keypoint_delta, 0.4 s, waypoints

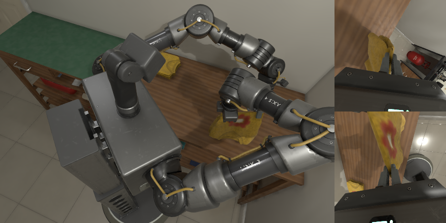R 274 689 433, 18 96 22, -2 23 -97, 8. L 413 690 438, 6 89 -45, -2 -45 -89, 8. Base. Camera 942, 4 84 54, 100 -4 0

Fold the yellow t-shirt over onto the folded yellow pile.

R499500500501501496501498505 L499500501501502504501498496 B500500387
